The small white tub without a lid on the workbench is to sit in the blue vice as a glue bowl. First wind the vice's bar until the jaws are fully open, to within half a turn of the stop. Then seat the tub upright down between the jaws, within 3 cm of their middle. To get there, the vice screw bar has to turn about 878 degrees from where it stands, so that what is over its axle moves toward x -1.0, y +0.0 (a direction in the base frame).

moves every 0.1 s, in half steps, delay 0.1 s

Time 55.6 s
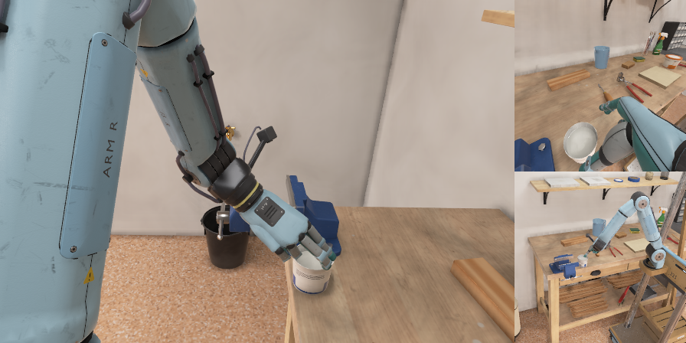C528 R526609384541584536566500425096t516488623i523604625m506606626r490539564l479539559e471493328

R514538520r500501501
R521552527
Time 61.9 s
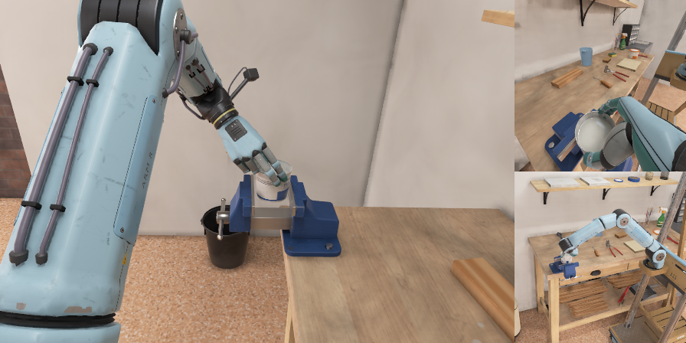C528 R513597432551584519535500406072t516505624i524593625m506591625r490543556l478542551e468517360

R499542497
R499536497
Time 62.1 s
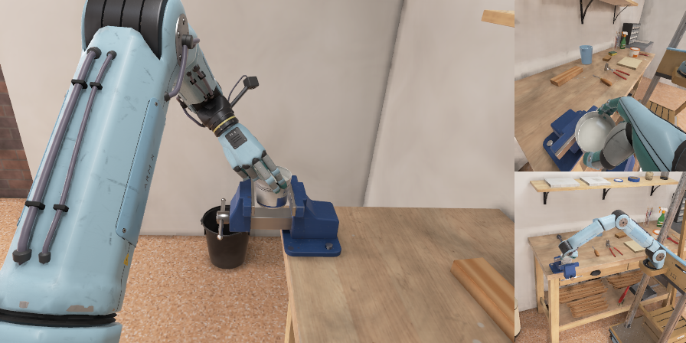C528 R513601432551584519535500406072t516505624i524593625m506591625r490543556l478542551e468519362

R499530497
R498522496t501520499
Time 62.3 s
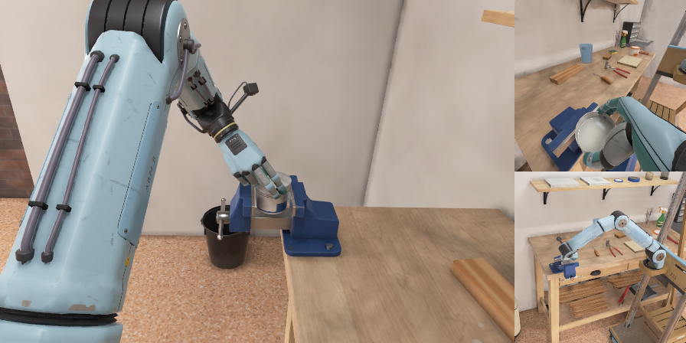C528 R513605432551584519535500406072t516505624i524593625m506591625r490543556l478542551e469520363

R498518496
R499514497
